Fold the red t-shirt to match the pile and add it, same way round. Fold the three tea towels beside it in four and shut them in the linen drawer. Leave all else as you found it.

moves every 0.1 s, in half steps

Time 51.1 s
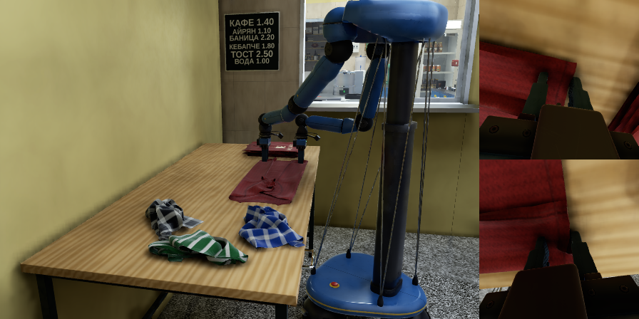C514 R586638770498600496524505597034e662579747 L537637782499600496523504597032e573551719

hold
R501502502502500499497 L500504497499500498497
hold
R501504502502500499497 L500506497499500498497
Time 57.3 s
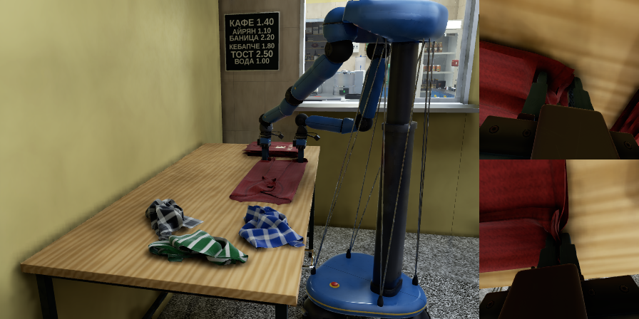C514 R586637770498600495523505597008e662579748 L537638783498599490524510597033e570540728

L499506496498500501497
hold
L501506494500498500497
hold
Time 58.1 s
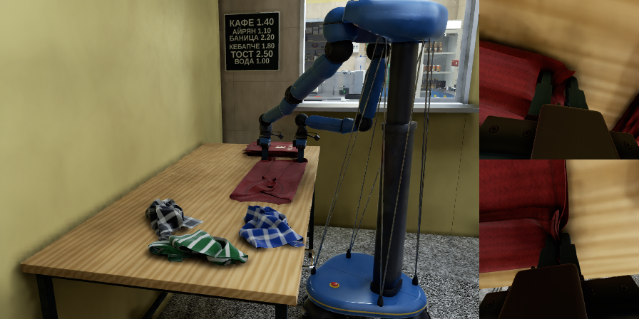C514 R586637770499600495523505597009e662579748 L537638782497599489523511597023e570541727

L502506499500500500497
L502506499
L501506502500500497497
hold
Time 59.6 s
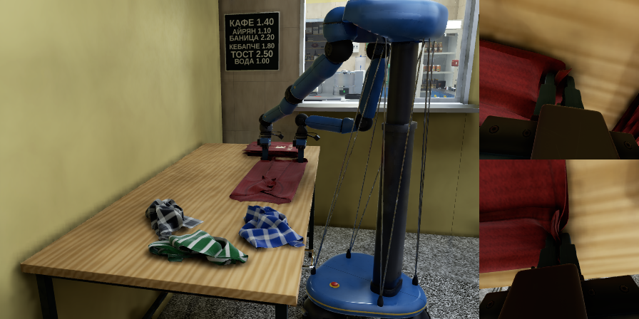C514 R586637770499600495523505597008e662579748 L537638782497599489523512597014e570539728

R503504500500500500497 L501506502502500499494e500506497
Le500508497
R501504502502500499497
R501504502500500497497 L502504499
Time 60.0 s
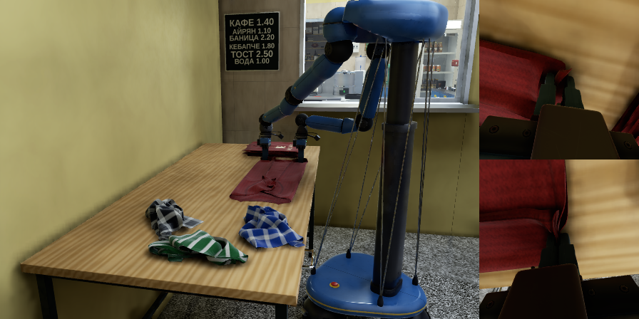C514 R586637770498600496523504597006e662579747 L537638782497599489523511597014e570540727

L502504499502502499500
R500502500500500500500 L502502499
R500500500500500500497 L500498500502500499500
R502498499501500502500 L500496500503500500496
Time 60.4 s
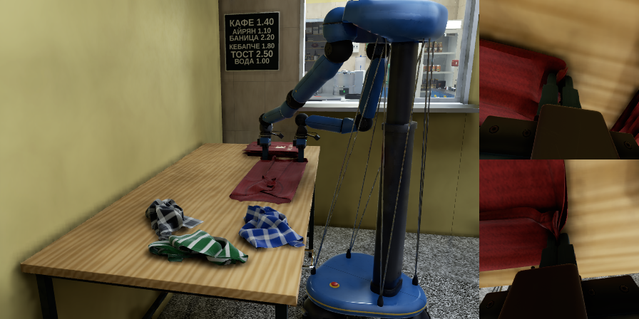C514 R586637770499600495524505597005e662579747 L537637782497599490524510597007e572544724

R500486497503500503500 L497482497506500501500
R498470494504500505500 L496468493510500502500
R495456488505500506500 L495456488511500504500
R496442483505500509500 L496442483512500505497
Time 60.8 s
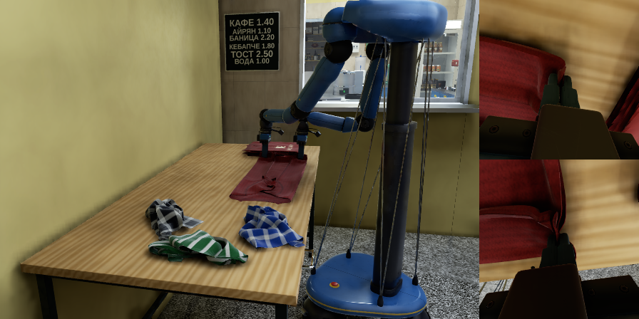C514 R585629768494600499523503597004e664579747 L536629781495600497523504597006e576556715

R495432478507500512500 L495432478514500507500
R494430474507500515500 L494428474513500510500
R491430471506500516500 L492428468513500510500
R490430466506500516500 L491428464513500510500
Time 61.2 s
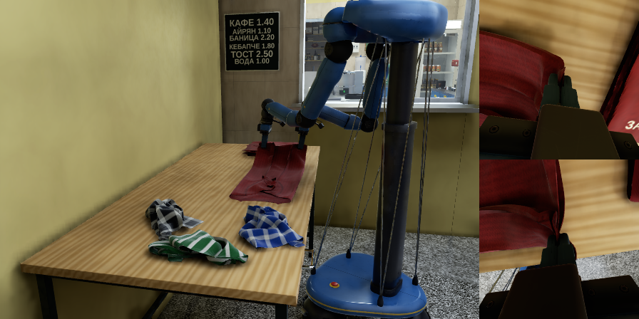C514 R583613762483598504523500597004e668579745 L534614774488599507524495597006e581565703

R489432462504500515500 L488430461512500511500
R487434459503500513500 L488432458510500510500
R487438456502500512500 L489438455509500508500
R487442453502500509500 L487442453509500508500
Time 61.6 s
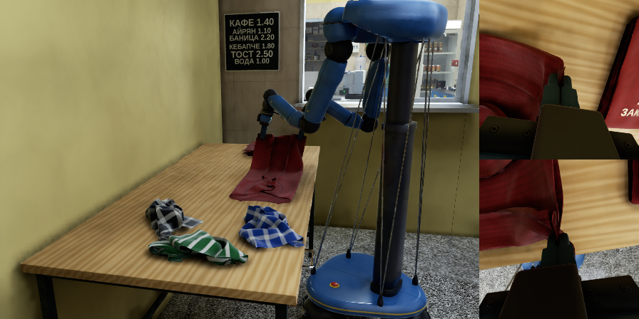C514 R581599753473596506524500597004e668579744 L532599765481597516524489596006e583570694

R490452459501500507500 L488452458508500506500
R493468469499500506500 L490468469507500505500
R496484483500500503500 L496482483
R498494494
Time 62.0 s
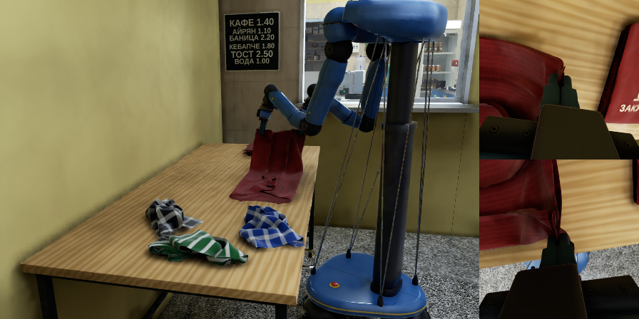C514 R579593747470595507524500597004e665579743 L530593759479596520525486596006e584572690

hold
R501500502
hold
hold
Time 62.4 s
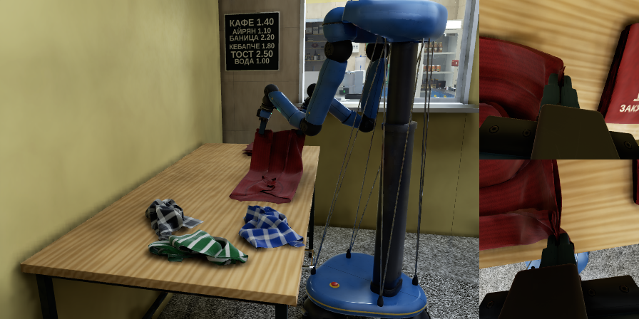C514 R579593748470595507524500597004e665579743 L530593759479596519525486596006e584572690

hold
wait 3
B500501500
B498504500
B496510500
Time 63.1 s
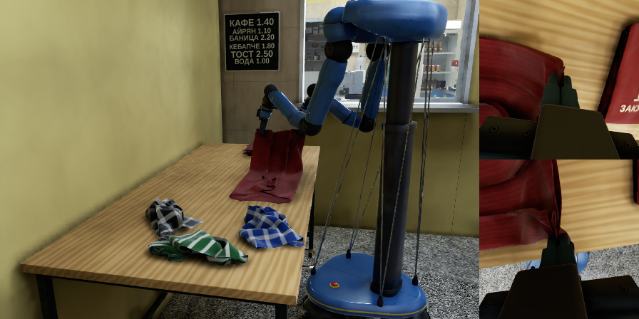C514 R579593747470595507524501597004e665579743 L530593759479596519525486596006e584572689

B493515500
B491520500
B489525500
B487529500
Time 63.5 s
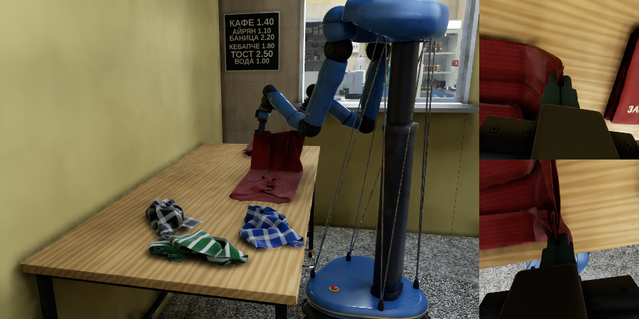C514 R577593738470595507524501597004e662579734 L528593750479596519525486596006e582572680

B485532500
B483536500
B482540500
B480542500
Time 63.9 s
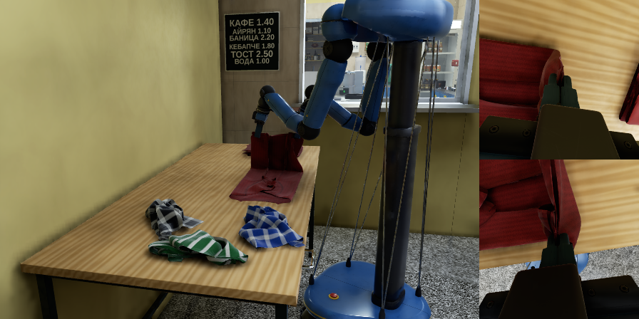C514 R572593721470595507524501597004e658579717 L523593733479596519525486596006e577572663

B479544500
B479546500
B479548500
B478548500
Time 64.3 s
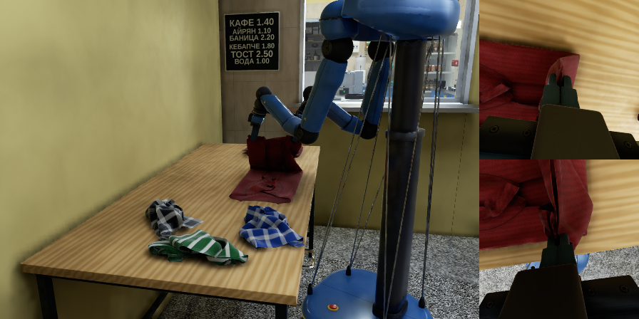C514 R566593699470595507524500597004e652579695 L517593711479596519525486596006e571572642

B478548500
B478548500
B479546499
B479544499
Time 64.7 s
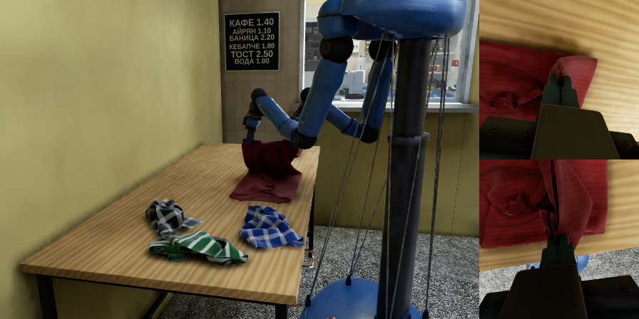C514 R560593677470595507524500597004e646579673 L511593689479596519525486596006e565572619

B480542500
B482540500
B483537500
B485533500
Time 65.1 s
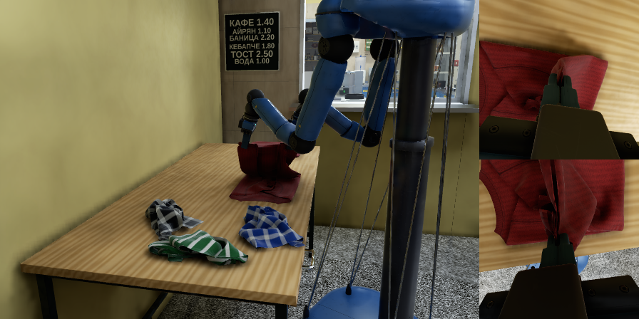C514 R555593658470595507524500597004e641579654 L506593670479596519525486596006e560572600

B487529500
B489525500
B490520500
B493515500
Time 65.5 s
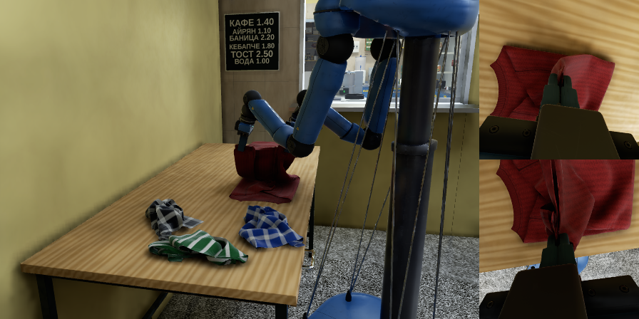C514 R552593646470595507524500597004e637579642 L503593657479596520525486596006e557572588

B495510500
B498505500
hold
hold
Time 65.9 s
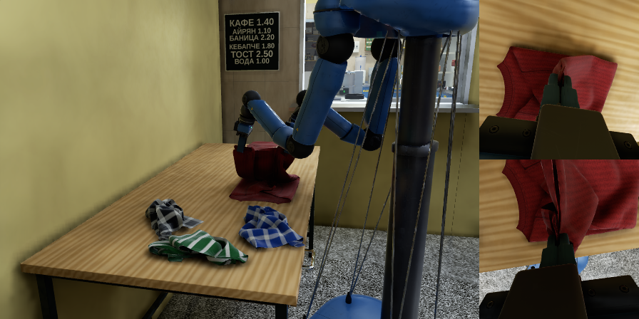C514 R551593643470595507524500597004e637579639 L502593655479596519525486596006e556572585

hold
hold
hold
hold
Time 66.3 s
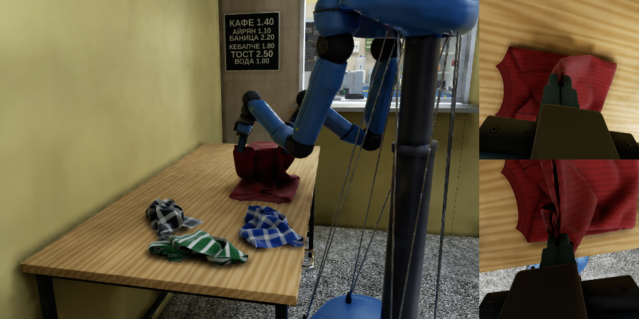C514 R551593643470595507524500597004e637579639 L502593655479596519525486596006e556572585

hold
hold
R500500503 L500500503
R501500504 L501500504 B499501500
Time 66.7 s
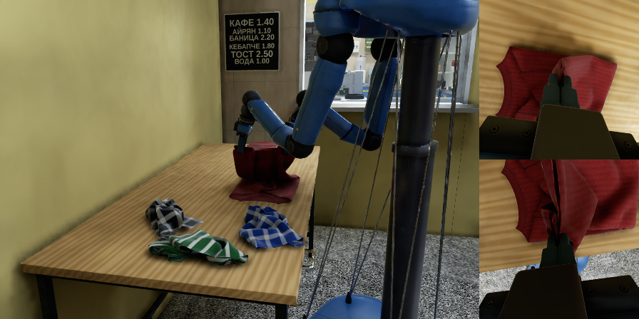C514 R551593643470595507524500597004e637579639 L502593655479596519525486596006e556572585

R504498507 L504498507 B498503500
R503498510 L503498510 B497505500
R502498512 L502498512 B497507499
R501500514 L501500514 B496508499
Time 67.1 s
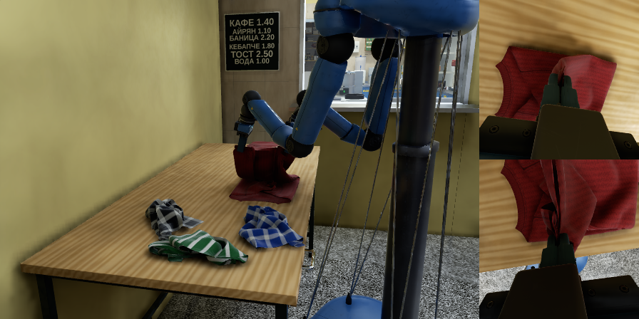C514 R551593644470595507524500597004e637579637 L502593655479596519525486596006e555572585

R504500517 L503500519 B495509499
R505500522 L505500522 B495510500
R505498525 L506498523 B494512500
R506498526 L505498525 B494512499
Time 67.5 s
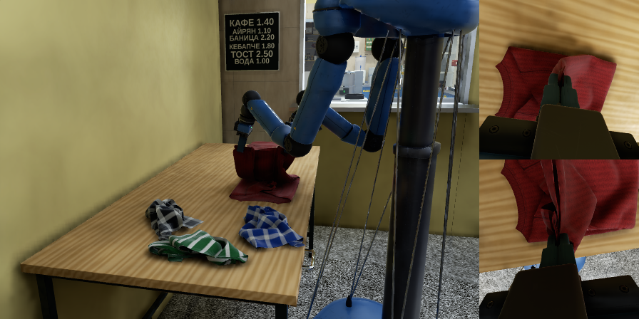C514 R551593644470595507524501597004e636579633 L502593655479596519525486596006e554570583

R506498526 L505498525 B493513499
R505500527 L506498526 B493513499
R506500529 L506500529 B492514499
R506498529 L507500530 B493514499
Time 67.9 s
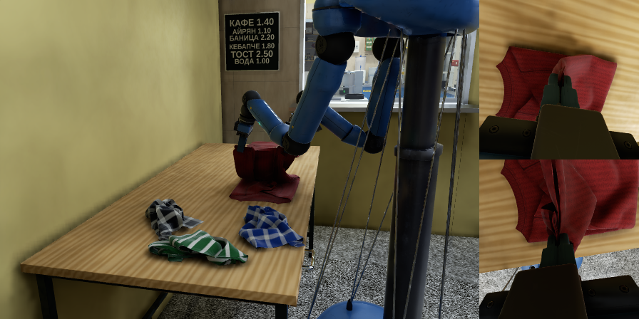C514 R551593643470595507524501597004e636579627 L502593655479596519525486596006e552568581

R507498530 L507498530 B493514500
R504500530500498500500 L506498529500498500500 B493514500
R504500530 L503500529 B492514499
R506498529 L505500527 B493514499
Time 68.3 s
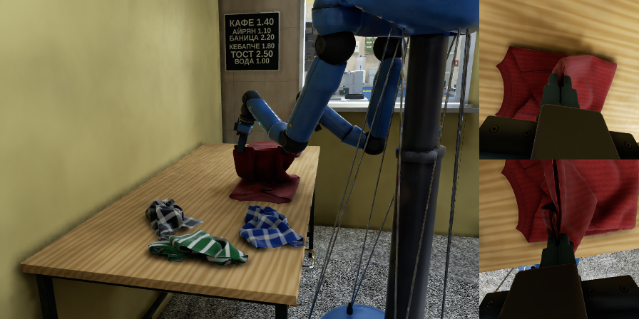C514 R551593643470595507524501597004e634579620 L502593655479596519525487596006e550566578

R506500526 L506498526 B493513499
R507500523 L505498525 B494512499
R505500522 L505500522 B494510499
R505500522 L505498522 B495510500
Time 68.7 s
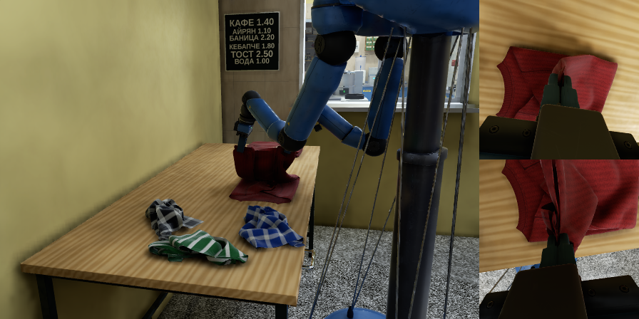C514 R551593643470595507524501597004e632579615 L502593655479596519525487596006e548564576

R504500520 L504498520 B495509500
R503498516 L503500516 B496508499
R502498512 L502500512 B497506499
R503500510 L502498509 B498505500
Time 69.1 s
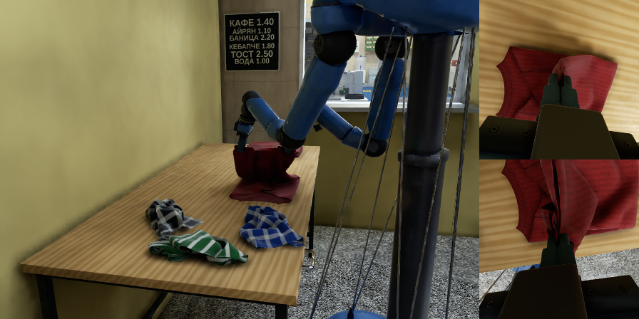C514 R551593643470595507524501597004e631579612 L502593655479596519525486596006e547562575

R502500509 L501500507 B498503500
L501500504
hold
hold
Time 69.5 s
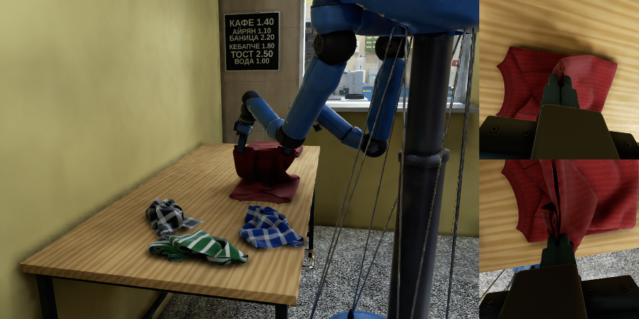C514 R551593643470595507524501597004e631579611 L502593655479596519525486596006e547562575

hold
L500500500
hold
hold
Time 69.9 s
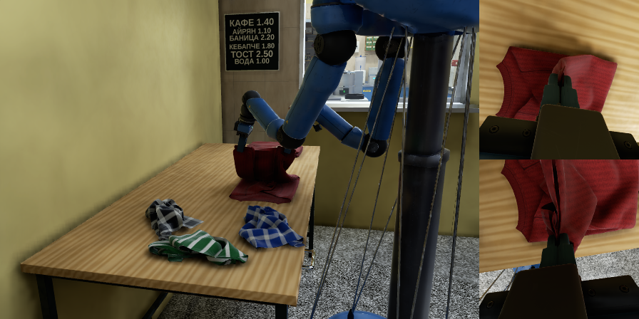C514 R551593643470595507524501597004e631579611 L502593655479596519525486596006e547562575

hold
hold
R500506494 L500506494499500498500
R497516487500500497500 L497516487
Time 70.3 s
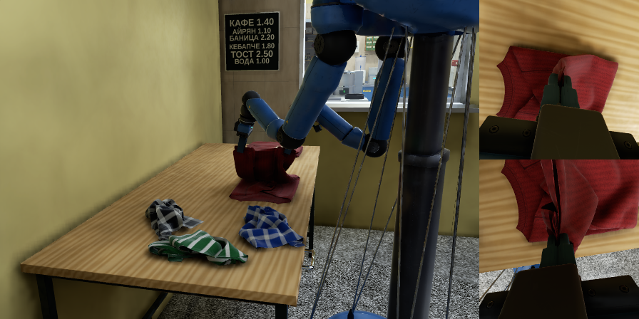C514 R551594642471595507524501597004e631579611 L502594654479596518525487596006e547562575

R496530477501500492500 L496532477498500494500
R494542468501500489500 L494542468496500493500
R494550465501500489500 L491548465495500491500
R494554465501500489500 L494554465495500491500
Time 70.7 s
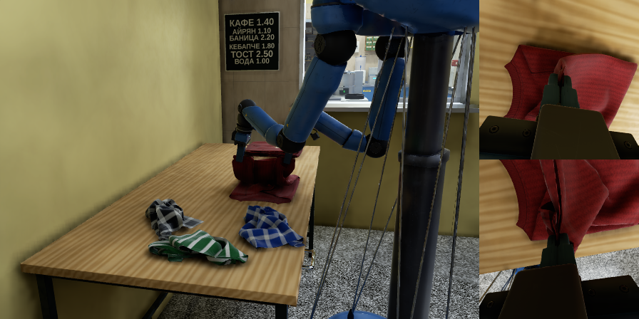C514 R550604636479597508525498597004e632579610 L501604648485598515524489596006e546564570

R493554467500500487500 L496554467495500491500
R494554468500500487500 L497556469495500491500
R494554468500500487500 L495556470495500488500
R494556468500500487500 L495556470495500488500
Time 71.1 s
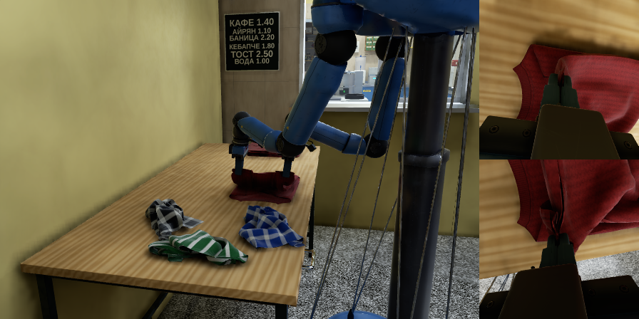C514 R549616629489599508524495597004e631579609 L500616641493599512524490597006e545566566

R495556473500500487500 L495556473497500490500
R495558475500500487500 L498558476497500490500
R496558480500500487500 L499558480498500491500
R499554483501500489500 L497554484498502491500
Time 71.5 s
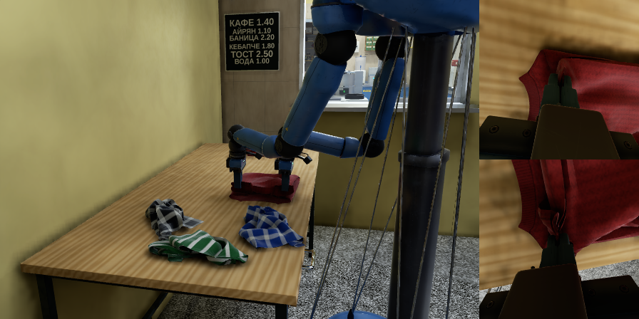C514 R547629624499600508524493597004e627579609 L499630636500600509523491597006e544567564

R501540489501502492500 L498540488
R499524493 L499524493500500497500
R500510497499500498500 L502512496
hold
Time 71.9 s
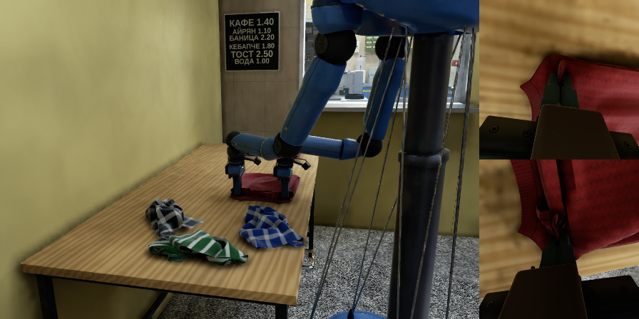C514 R547634622502600508524492597004e626579609 L499634635502600509524491597006e543566564

hold
hold
hold
R500502500502500499540 L500500500499500498540
R500502500502500499540 L500500500499500498540
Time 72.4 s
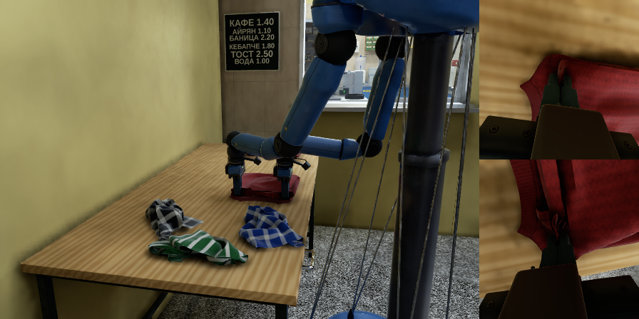C514 R547634622503600508524491597004e625579609 L499634635503600509524491597006e543566564

R500500500500500500540 L500500500500500500540
R500500500500500500540 L500502500500500500540
R500500500500500500540 L500500500500500500540
R500500500500500500540 L498498501500500500533
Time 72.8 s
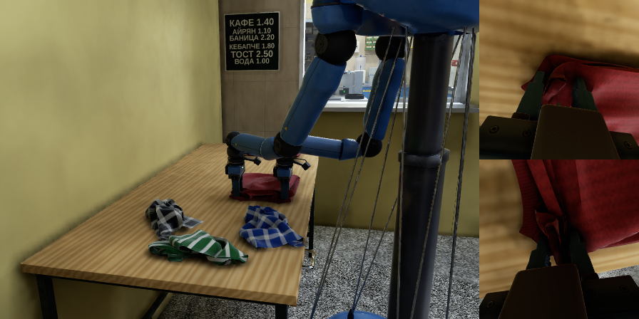C514 R547634622503600508524491597037e625579609 L499634635503600509524491597046e543566564

R500500500500500500530
hold
hold
hold
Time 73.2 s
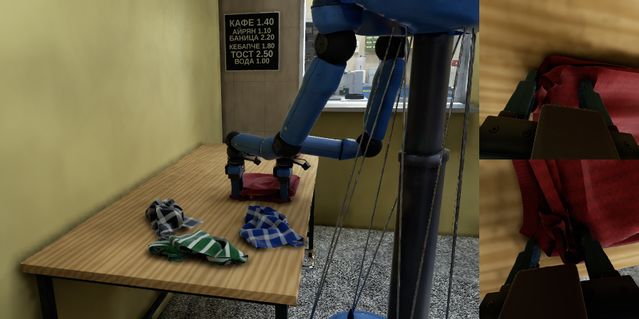C514 R547634622503600508524491597060e625578609 L499634635503600508524491597060e542566565

hold
R500498500
hold
R499498498 L500496497
R500496497
R500494497 L500496497
R499494496 L499494496
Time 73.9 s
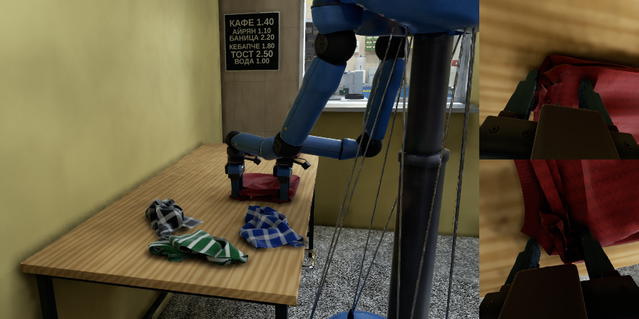C514 R547633622503600508524491597060e625578609 L499634634503600508524491597060e543566564

R498492488 L497492487
R499488483 L496490480
R500482484500500503500 L499486483
R502478490 L499480490500500503500
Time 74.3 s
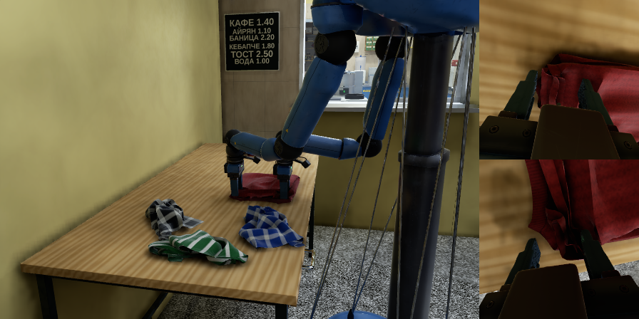C514 R547631619502600508524492597060e625579608 L498631631503600509523491597060e543568562

R505470496500500503500 L499470496501500504500
R504464499501500504500 L500462500501500504500
R504470499 L498466501
R503480500 L500476500500500503500
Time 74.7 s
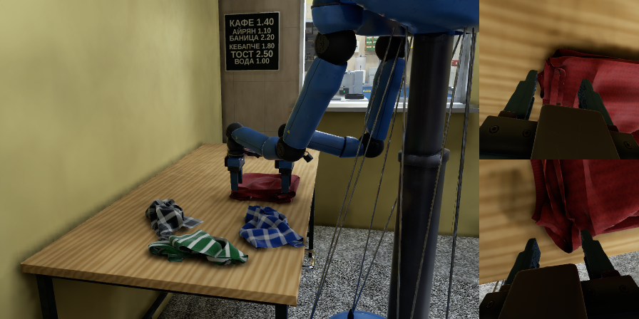C514 R548624618499600509525492597060e627579608 L498624631500600509524491597060e544569560

R502488499
L500498500
hold
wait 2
R500500500
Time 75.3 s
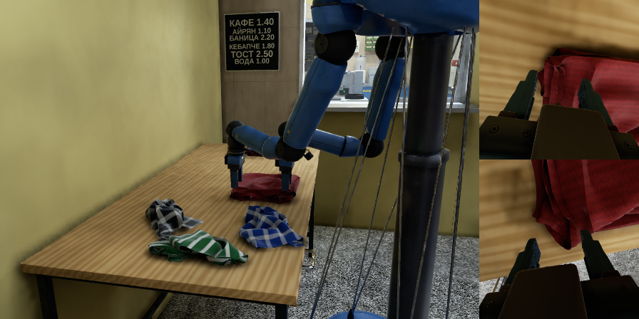C514 R548623618500600509524492597060e627579608 L498623631499600509524491597060e545569560

hold
hold
R500508503501500502506 L498506501500500500506
R500516506503498500500 L495516504502500499500
R501528507505498496500 L491530508502500496500
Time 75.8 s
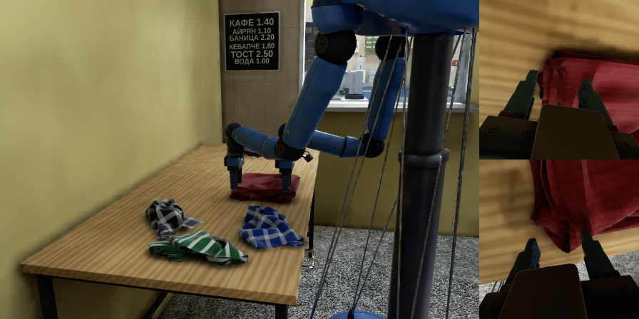C514 R548625619500599510524490597060e627579608 L497626631500600510524491597062e544569561

R499538508508500494500 L489538509503500495500
R498538507509500495500 L491536508
R498532504506498498500 L494532502503498497500
R500526503 L497526500
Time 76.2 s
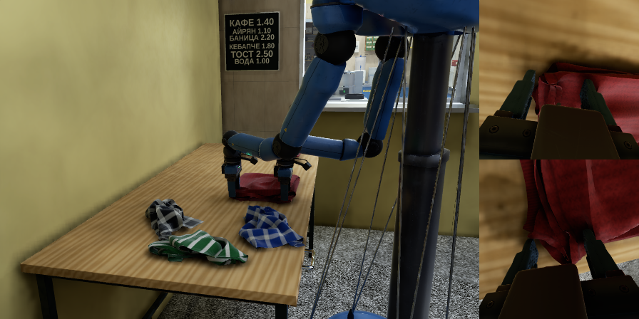C514 R547633621503599515523485596066e626579608 L495634633503599512523488597066e542567562

R500522500 L500522500
R502518499 L501516502
R502514499 L501512502
R500508500 L500508500
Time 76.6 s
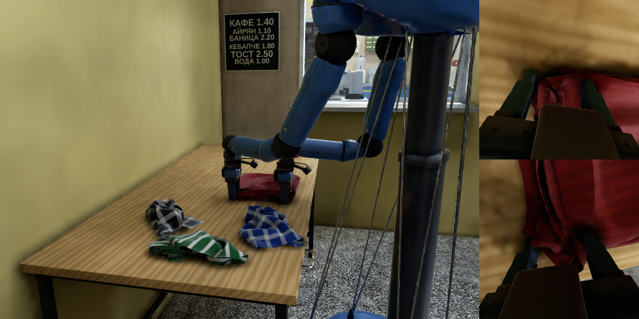C514 R548637620503599515523485596066e626579608 L495637633503599512523488597066e541567563

hold
L502504499
hold
hold
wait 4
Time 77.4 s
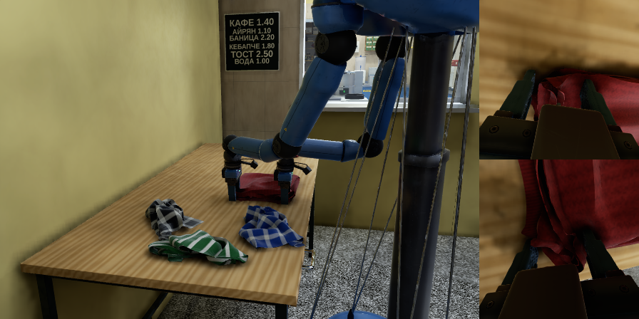C514 R548637620503599515523485596066e626579608 L495637633503599512523487597066e541567563

R501504504504500499490 L501502504502502499489
R502504509506500498500 L502502509503502497500
R503506510 L501504507503500497500
R502506509
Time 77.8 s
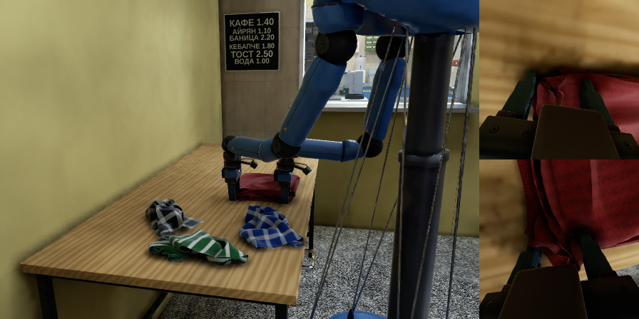C514 R548637621503599517522483596056e625579608 L496637634504599514523485596056e541566563

R502504506503500500497 L501504504
R501504504
hold
hold
